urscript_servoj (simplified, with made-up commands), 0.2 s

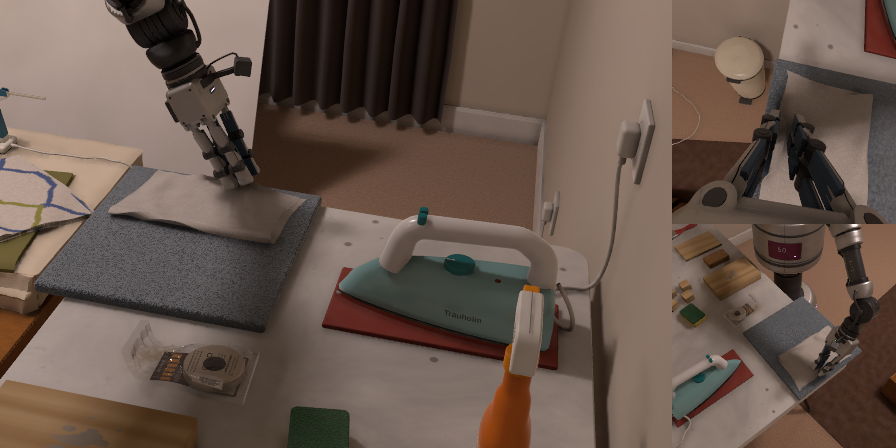R joints -27 76 54 -40 49 -79, 673 194 52, 34 -37 -87, -73 -68 0, 18. Torso joints 65. Camera 14 -976 764, 51 69 -51, 83 -55 8
servoj([-0.4776, 1.3298, 0.9424, -0.6967, 0.8474, -1.3729])
rq_move(217)
set_torso([0.065])

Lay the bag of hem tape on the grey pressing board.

rq_move(205)
